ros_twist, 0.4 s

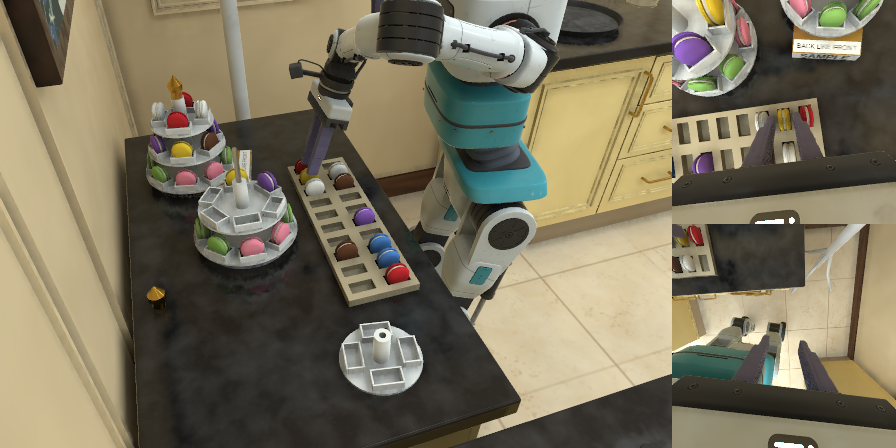R 240 -179 249, 0 0 -100, 0 -100 0, 50. L 431 140 58, 30 7 -95, 21 -98 0, 31. Base. Camera 472 1120 707, -7 -76 -64, -99 10 -1

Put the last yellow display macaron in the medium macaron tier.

right_twist: {linear: {x: 0.000, y: 0.000, z: 0.000}, angular: {x: 0.00, y: 0.00, z: 0.00}}
right_gripper: {position: 0.050}
left_twist: {linear: {x: 0.002, y: 0.001, z: -0.055}, angular: {x: 0.00, y: 0.00, z: 0.00}}
left_gripper: {position: 0.031}
cmd_vel: {linear: {x: 0.000, y: 0.000}, angular: {z: 0.000}}
